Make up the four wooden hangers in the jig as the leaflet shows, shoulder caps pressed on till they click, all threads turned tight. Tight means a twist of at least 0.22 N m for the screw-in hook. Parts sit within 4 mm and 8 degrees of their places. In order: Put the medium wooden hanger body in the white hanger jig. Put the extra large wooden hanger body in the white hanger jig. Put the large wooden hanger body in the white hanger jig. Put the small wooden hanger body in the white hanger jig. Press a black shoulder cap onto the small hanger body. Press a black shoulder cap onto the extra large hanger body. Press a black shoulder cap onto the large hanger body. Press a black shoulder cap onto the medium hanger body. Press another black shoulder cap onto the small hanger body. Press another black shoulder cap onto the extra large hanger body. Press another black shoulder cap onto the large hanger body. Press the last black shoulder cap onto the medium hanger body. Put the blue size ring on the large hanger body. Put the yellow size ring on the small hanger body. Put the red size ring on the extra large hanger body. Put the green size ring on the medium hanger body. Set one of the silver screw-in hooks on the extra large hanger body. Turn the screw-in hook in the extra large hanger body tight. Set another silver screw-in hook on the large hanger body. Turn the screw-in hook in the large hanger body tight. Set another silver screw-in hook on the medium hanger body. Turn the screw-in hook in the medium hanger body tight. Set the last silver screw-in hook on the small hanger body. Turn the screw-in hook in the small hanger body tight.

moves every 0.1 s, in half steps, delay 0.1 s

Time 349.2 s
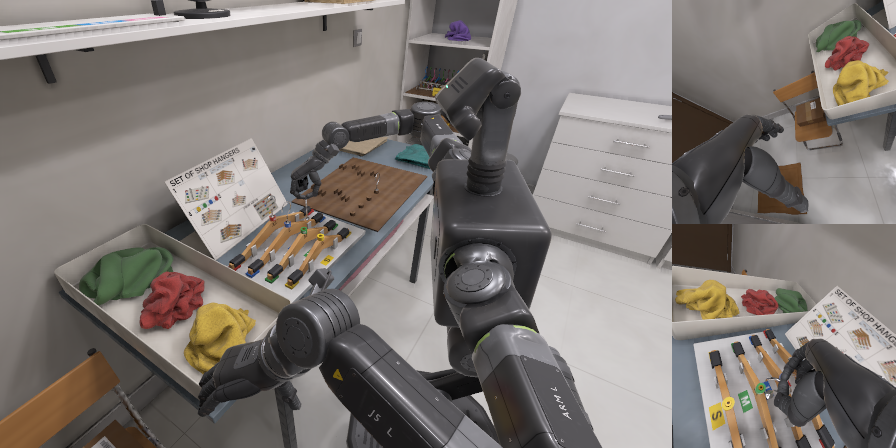C534 R469648497503597477401500486000t518538606i519552608m507545562r490542556l478542551e566597539 L464627323500600500598500482096t515512623i521394624m504394625r487393622l472396602e544595266

R489508484
hold
R500500500498500501500
R501498502
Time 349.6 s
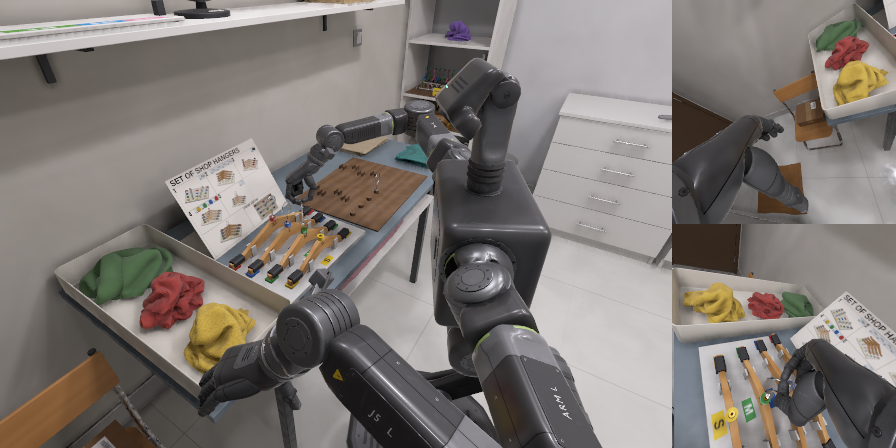C534 R467649493504597478401500483000t518538606i519552608m507545562r490542556l478542551e561596538 L464627324500600500598500482096t515512623i521394624m504394625r487393622l472396602e544595266

hold
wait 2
R499500503
hold
hold
